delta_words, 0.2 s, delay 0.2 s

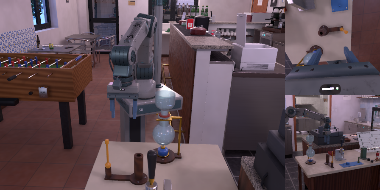R -66 386 850, 0 100 0, -100 0 7, 70. Base. Camera 1449, 0 34 94, 100 -1 0

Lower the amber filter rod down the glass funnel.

R left 56 down 53 near 31 ccw 1 tipleft 1 close 30 B500500500
